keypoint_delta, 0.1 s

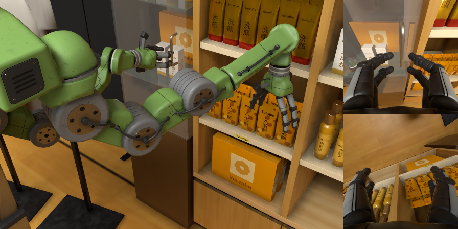R 293 666 939, 0 100 0, -53 0 85, 126, tips 18 -74 147, 18 74 147, -18 74 147, -18 -74 147. L -46 593 1230, 63 30 72, 75 1 -66, 32, tips 18 24 147, 18 -24 146, -18 -24 146, -18 23 146. Camera 1638, -2 57 82, 100 3 0

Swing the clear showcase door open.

R500500500 L515508515508489497502490504t500500500i500500500m500500500r500500500
